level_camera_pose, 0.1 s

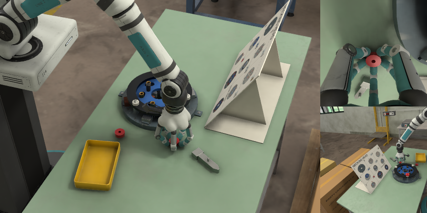R 21 1292 1220, 0 100 0, 97 0 24, 32, tips 0 -25 146, 23 -8 146, 14 19 146, -14 19 146, -23 -8 146. Base. Camera 2108, -1 68 73, 100 2 0
R505823555500600500597500524032t500500500i500500500m500500500r500500500l500500500 B500500500

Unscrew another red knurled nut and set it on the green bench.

R505820555500600500599500517039t500495500i505498500m503504500r497504500l495499500
